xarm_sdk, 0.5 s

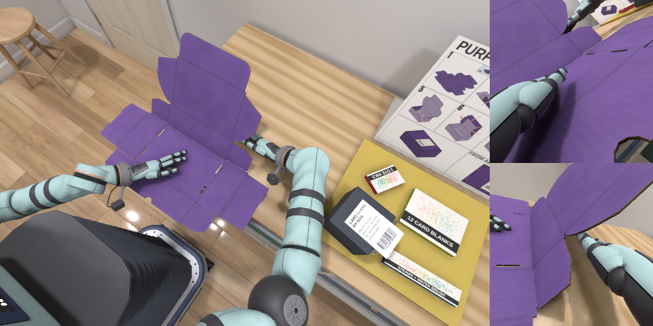R 558 -163 823, -34 37 -86, 58 81 12, 25, tips 46 88 62, 22 121 81, 3 129 85. L 388 15 766, 19 -38 -91, -94 20 -28, 26, tips 46 -87 63, 23 -120 81, 4 -132 82. Base. Camera 328 -293 1440, 32 20 -93, 56 -83 1
right.set_servo_cartesian([557.6, -163.1, 823.0, 172.1, -29.6, 148.2])
right.set_gripper_position(260)
right.move_thumb(46.1, 87.7, 62.2)
right.move_index(22.0, 120.9, 81.1)
right.move_middle(3.4, 129.2, 85.2)
left.set_servo_cartesian([387.6, 14.8, 766.3, -162.7, -18.2, -107.8])
left.set_gripper_position(279)
left.move_thumb(46.2, -87.0, 62.7)
left.move_index(22.6, -120.5, 81.4)
left.move_middle(3.9, -131.7, 82.1)
base.move(0.0, 0.0, 0.0)

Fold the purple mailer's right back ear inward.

right.set_servo_cartesian([497.4, -213.5, 811.5, 172.0, -30.2, 143.7])
right.set_gripper_position(268)
right.move_thumb(47.8, 87.5, 62.3)
right.move_index(22.5, 120.4, 81.7)
left.set_servo_cartesian([386.6, 12.4, 753.4, -167.5, -18.6, -107.3])
left.set_gripper_position(121)
left.move_thumb(46.3, -86.9, 62.7)
left.move_middle(1.6, -98.8, 107.0)
base.move(-0.1, 0.2, 0.0)
